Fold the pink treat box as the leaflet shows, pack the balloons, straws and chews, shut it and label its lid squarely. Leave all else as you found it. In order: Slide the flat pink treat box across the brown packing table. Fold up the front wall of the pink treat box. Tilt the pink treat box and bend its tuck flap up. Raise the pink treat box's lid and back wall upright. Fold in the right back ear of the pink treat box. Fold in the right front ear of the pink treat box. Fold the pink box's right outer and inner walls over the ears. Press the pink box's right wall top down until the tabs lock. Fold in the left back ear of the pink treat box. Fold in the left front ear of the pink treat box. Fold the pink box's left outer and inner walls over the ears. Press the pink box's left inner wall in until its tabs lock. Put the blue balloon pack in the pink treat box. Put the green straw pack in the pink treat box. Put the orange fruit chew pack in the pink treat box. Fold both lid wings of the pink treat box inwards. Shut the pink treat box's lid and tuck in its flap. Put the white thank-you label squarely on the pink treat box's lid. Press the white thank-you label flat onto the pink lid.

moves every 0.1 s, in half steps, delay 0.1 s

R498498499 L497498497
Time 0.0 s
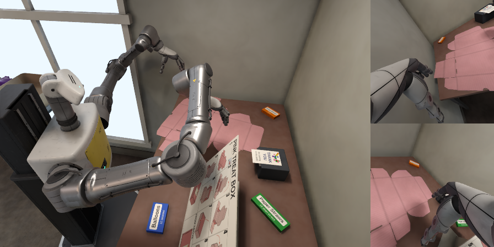C540 R524647429500600500600500509104t509490633i525612635m507613635r489613631e496610340 L477642534500600500400500491103t509510633i525388635m506387635r489387631e389648554

R498496499 L497496497
R497490497e500494503 L498490499e500492500
R497482497e502486501 L498480499e500482500
R497474497e502478501 L497472497e500474500
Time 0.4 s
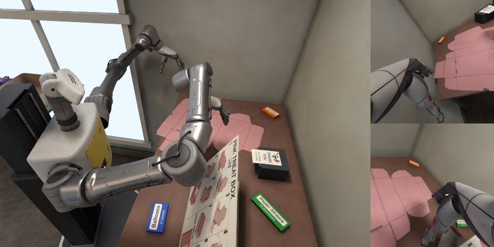C540 R524645429500600500600500509104t509490633i525612635m507613635r489613631e496608340 L477640534500600500400500491103t509510633i525388635m506387635r489387631e389647554

R497468497e502470501 L498466496e500468500
R500462497e500464503 L498460496e500462500
R500452497e500458503 L498452499e500454500
R497446497e500454503 L497446497e500450500
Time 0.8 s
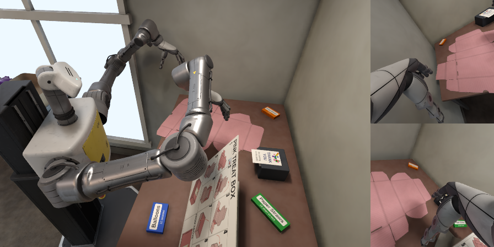C540 R524638429500600500600500509104t509490633i525612635m507613635r489613631e496601340 L477632534500600500400500491103t509510633i525388635m506387635r489387631e389639554

R497442497e499450504 L497442497e503446500
R497446497e499454504 L497446497e503448500
R498456499e500460503 L498454499e500456500
R498458499e500462503 L498458499e500458500
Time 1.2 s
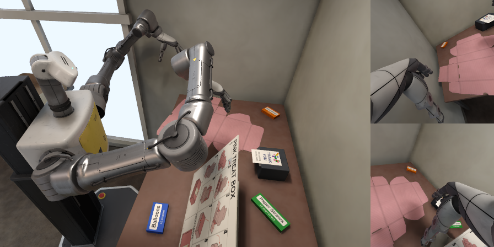C540 R524627429500600500600500509104t509490633i525612635m507613635r489613631e496591340 L477622534500600500400500491103t509510633i525388635m506387635r489387631e389628554

R498460499e500464503 L498460499e500462500
R497460497e500464503 L497460497e500462500
R498462496e502464501 L497460497e500462500
R498460496e502462501 L497460497e500460500
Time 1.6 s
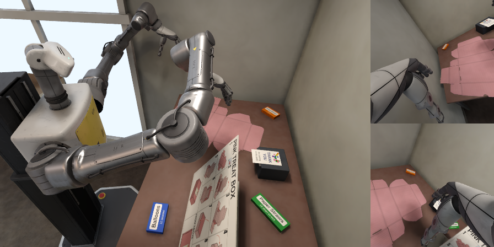C540 R524619429500600500600500509104t509490633i525612635m507613635r489613631e496583340 L477614534500600500400500491103t509510633i525388635m506387635r489387631e389621554

R497458497e503462503 L498458499e500460500
R498456499e502460504 L498454499e500456500
R498456499e502458504 L497454497e500456500
R497452497e500456503 L498452496e500454500
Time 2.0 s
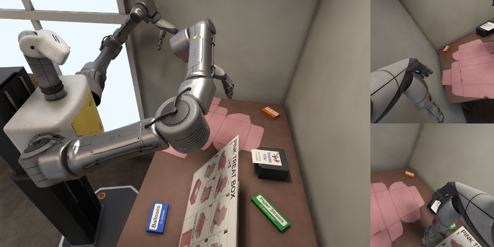C540 R524611429500600500600500509104t509490633i525612635m507613635r489613631e496574340 L477605534500600500400500491103t509510633i525388635m506387635r489387631e389612554

R497454497e500458503 L498454496e500456500
R497456497e500460503 L497456497e500456500
R498458496e500462503 L497458497e500458500
R497458497e500462503 L497458497e500458500
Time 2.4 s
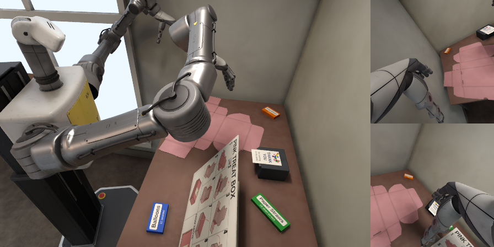C540 R524602429500600500600500509104t509490633i525612635m507613635r489613631e496565340 L477596534500600500400500491103t509510633i525388635m506387635r489387631e389603554

R498458499e502462504 L497456497e500458500
R498454499e502458504 L497454497e500456500
R498452496e500456503 L498452499e502454501
R497456497e500460503 L498454499e502456501
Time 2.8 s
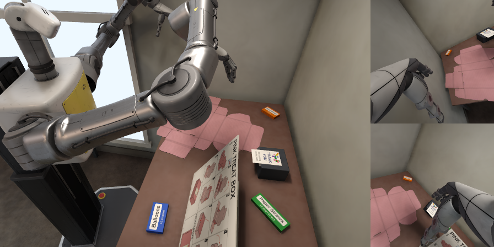C540 R524593429500600500600500509104t509490633i525612635m507613635r489613631e496556340 L477587534500600500400500491103t509510633i525388635m506387635r489387631e389594554

R497460497e502464504 L498458496e500458500
R497458497e502462504 L498458496e500458500
R497456497e500460503 L497456497e500458500
R497456497e500460503 L497456497e500458500
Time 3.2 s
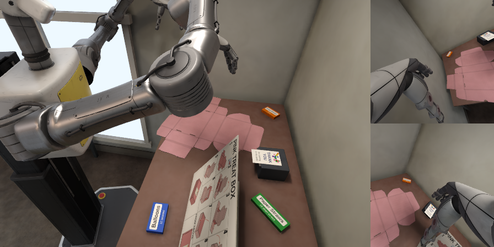C540 R524584429500600500600500509104t509490633i525612635m507613635r489613631e496548340 L477579534500600500400500491103t509510633i525388635m506387635r489387631e389585554

R498458496e500462503 L497458497e500460500
R498460496e502464504 L497458497e500460500
R497460497e502464504 L497458497e500460500
R497458497e502460504 L497458497e500458500
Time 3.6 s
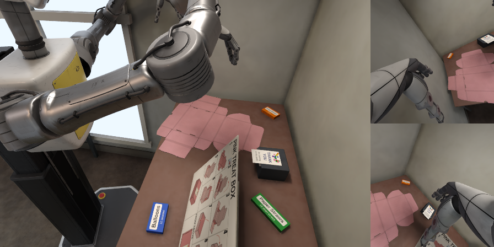C540 R524576429500600500600500509104t509490633i525612635m507613635r489613631e496540340 L477571534500600500400500491103t509510633i525388635m506387635r489387631e389577554

R497454497e500456503 L497454497e500454500
R497454497e500458503 L497454497e500454500
R497460497e502464504 L498458496e500460500
R500468497e503468503 L498466496e500466500
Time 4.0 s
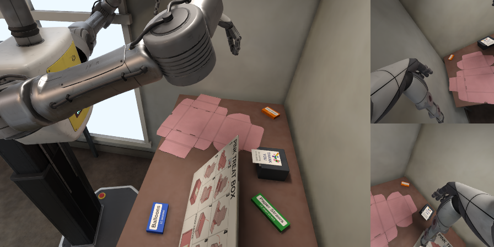C540 R524567429500600500600500509104t509490633i525612635m507613635r489613631e496531340 L477562534500600500400500491103t509510633i525388635m506387635r489387631e389569554

R500476497e503474503 L497476497e500476500
R497484497 L497484497
hold
R497496497
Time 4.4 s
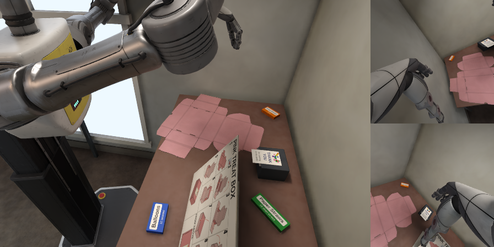C540 R524565429500600500600500509104t509490633i525612635m507613635r489613631e496527340 L477559534500600500400500491103t509510633i525388635m506387635r489387631e389566554

hold
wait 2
L497498497
L502508501
L508526509497500500500
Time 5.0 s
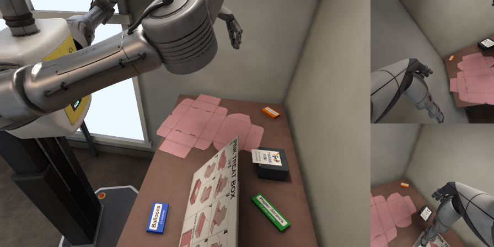C540 R524564429500600500600500509104t509490633i525612635m507613635r489613631e496527340 L478560534500600500400500491103t509510633i525388635m506387635r489387631e389566554

L514546517e508548499
L523570522494502500500e517570496
L532592521494504500500e518588491
L537614515494506500500e521600484
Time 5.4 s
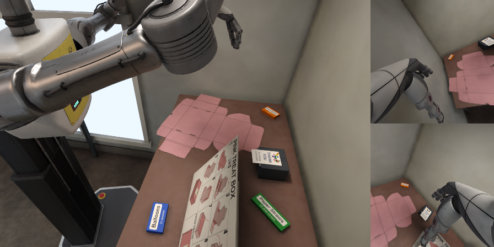C540 R524564429500600500600500509104t509490633i525612635m507613635r489613631e496527340 L482573538499600496400499492103t509510633i525388635m506387635r489387631e391579554

L541634504493508502500e528616474
L549650486493510502500e535626462
L555660466496514502500e541632448
L559668440496516502500e546636434
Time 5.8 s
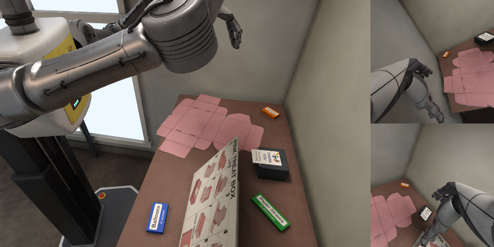C540 R524564429500600500600500509104t509490633i525612635m507613635r489613631e496527340 L492604537497600491400497500103t509510633i525388635m506387635r489387631e398604546

L562670411496520502500e550634419
L560664383499526502500e552628405
L558648360501530498500e554618393
L553630341501530496500e552606386
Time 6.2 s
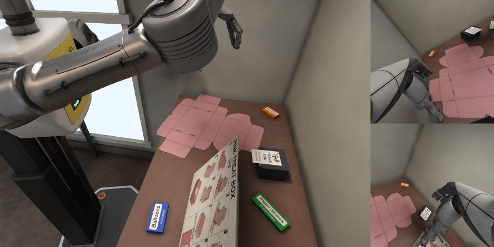C540 R524564429500600500600500509104t509490633i525612635m507613635r489613631e496527340 L505638515493599490402495517103t509510633i525388635m506387635r489387631e408630528

L548610329501532493500e548592381
L542586323502532491500e544576383
L534562327503530490500e542560386
L525544338503528487500e534548395
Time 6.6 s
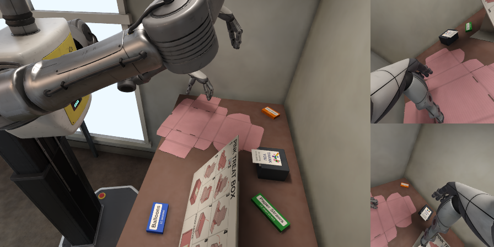C540 R524564429500600500600500509104t509490633i525612635m507613635r489613631e496527340 L515657481496600492408499538103t509510633i525388635m506387635r489387631e417646505

L519526356502526488500e528536408
L513514380502520488500e523524423
L507506409502516491500e518516442
L502502442500510494500e511508462
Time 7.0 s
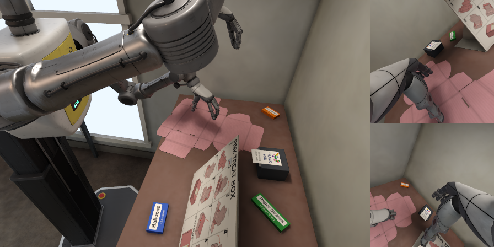C540 R524564428500600500600500509104t509490633i525612635m507613635r489613631e496527340 L519662455503600495415505552103t509510633i525388635m506387635r489387631e422652488

L500498472500506497500e508502481
Le505500494
L498498499
hold
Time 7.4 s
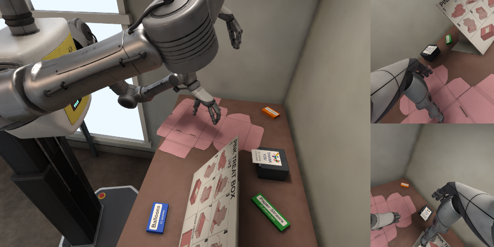C540 R524564429500600500600500509104t509490633i525612635m507613635r489613631e496527340 L520662452504600495416506554103t509510633i525388635m506387635r489387631e423653486

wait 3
L497496497
hold
L497496497
hold
hold
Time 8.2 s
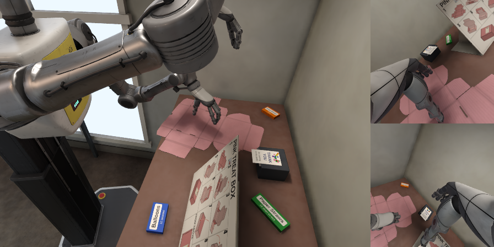C540 R524564429500600500600500509104t509490633i525612635m507613635r489613631e496527340 L519661452504600494416506554103t509510633i525388635m506387635r489387631e423652486

hold
R496500502502500501500
R492506509509502505500
R488514521519504511500e505516497
R483524533529506519500e507522495
R475528545536508525500e510530495
